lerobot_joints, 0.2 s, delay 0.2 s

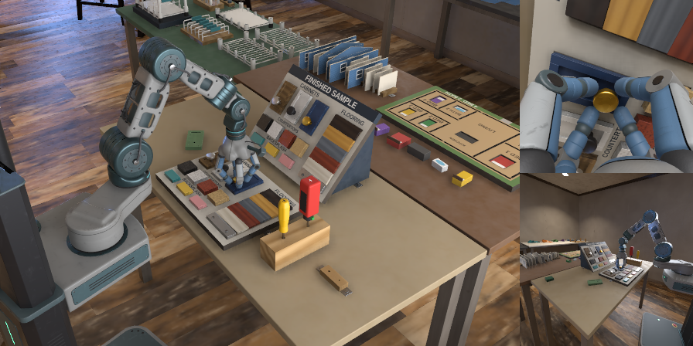R joints -18 30 23 118 0 39 -155, 554 -25 54, 0 0 -100, -79 62 0, 35, tips 0 -27 157, 27 0 157, 0 27 158, -27 0 158. Torso joints 575. Base. Camera -487 -1103 1137, 59 56 -58, 68 -73 -1
{"j1.pos": -17.7, "j2.pos": 30.3, "j3.pos": 22.9, "j4.pos": 118.0, "j5.pos": 0.2, "j6.pos": 39.1, "j7.pos": -154.7, "grip.pos": 22, "thumb_x.pos": 0.0, "thumb_y.pos": -26.6, "thumb_z.pos": 157.0, "index_x.pos": 26.9, "index_y.pos": 0.0, "index_z.pos": 156.9, "middle_x.pos": 0.0, "middle_y.pos": 26.9, "middle_z.pos": 157.5, "ring_x.pos": -26.8, "ring_y.pos": 0.0, "ring_z.pos": 157.8, "t1.pos": 575.3, "forward.pos": 0.0, "left.pos": 0.0, "turn_left.pos": 0.0}

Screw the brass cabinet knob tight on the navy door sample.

{"j1.pos": -18.7, "j2.pos": 31.7, "j3.pos": 23.1, "j4.pos": 117.5, "j5.pos": 0.2, "j6.pos": 39.3, "j7.pos": -146.2, "grip.pos": 16, "thumb_x.pos": 0.0, "thumb_y.pos": -22.6, "thumb_z.pos": 158.0, "index_x.pos": 22.9, "index_y.pos": 0.0, "index_z.pos": 157.9, "middle_x.pos": 0.0, "middle_y.pos": 21.9, "middle_z.pos": 157.5, "ring_x.pos": -20.8, "ring_y.pos": 0.0, "ring_z.pos": 157.8, "t1.pos": 575.3, "forward.pos": 0.0, "left.pos": 0.0, "turn_left.pos": 0.0}
